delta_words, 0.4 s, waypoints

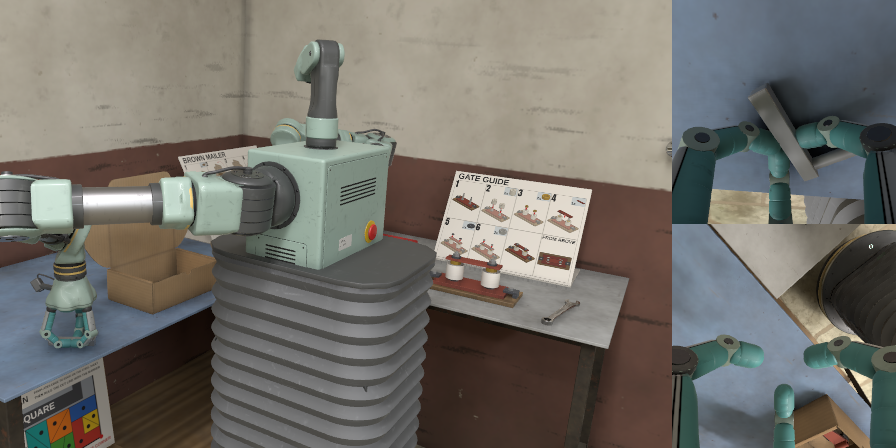R -121 441 1698, 0 100 0, -17 0 -99, 37, tips 0 -27 133, 23 13 133, -23 13 133. L -498 590 1161, 0 100 0, -12 0 99, 8, tips 0 19 133, 8 -6 131, -3 -6 131. Base. Camera 590, 1 25 97, 100 -6 0

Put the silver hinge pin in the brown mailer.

R open 1t500501500i500500500m500500500 L up 16 near 1 open 1t500479484i479513479m521517475 B500500500
